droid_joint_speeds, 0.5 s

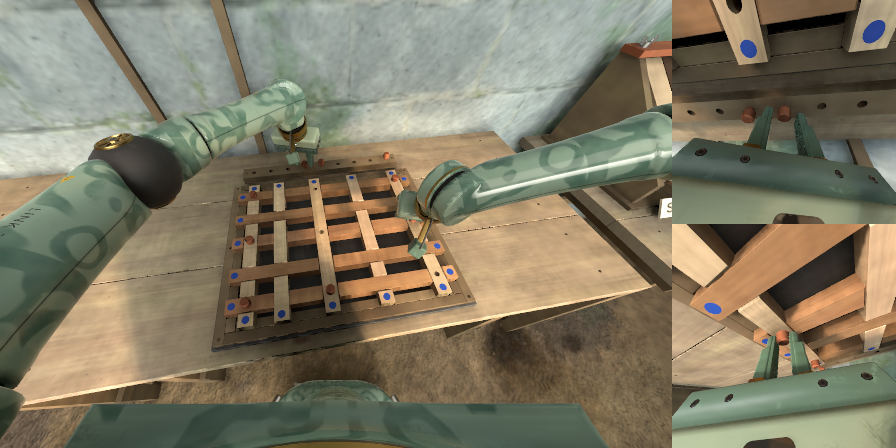R joints 117 38 -125 125 76 -82 132, 504 -184 41, 49 -9 -87, 18 98 0, 16. L joints 92 8 -85 44 96 -83 52, 714 93 32, 30 -6 -95, 19 98 0, 31. Torso joints 242. Base. Head 0 54. Camera 181 0 454, 59 0 -81, 0 -100 0

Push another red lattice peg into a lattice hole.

[0.00, 0.00, 0.00, 0.00, 0.00, 0.00, 0.00, 1.00, 0.00, 0.00, 0.00, 0.00, 0.00, 0.00, 0.00, 1.00, 0.000, 0.000, 0.000, 0.000, 0.00, 0.00]
